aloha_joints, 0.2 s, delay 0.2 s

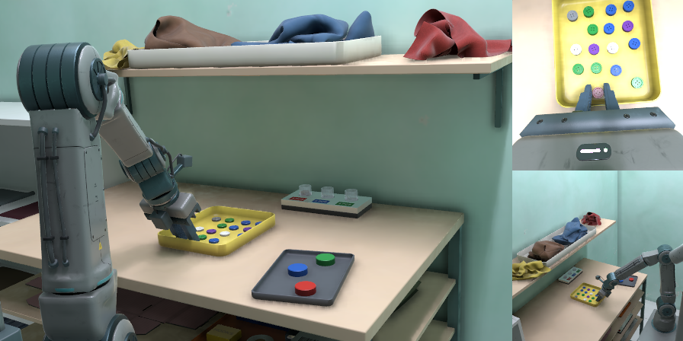R joints -24 0 1 126 -26 29 46, 480 143 20, 49 -1 -87, -1 -100 0, 22. Torso joints 281. Base. Camera -459 -610 451, 83 51 -24, 51 -86 -6
[-0.424, 0.001, 0.011, 2.205, -0.455, 0.509, 0.800, 0.20, 0.281, 0.000, 0.000, 0.000]

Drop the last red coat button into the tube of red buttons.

[-0.396, 0.016, -0.012, 2.090, -0.347, 0.582, 0.636, 0.18, 0.281, 0.000, 0.000, 0.000]
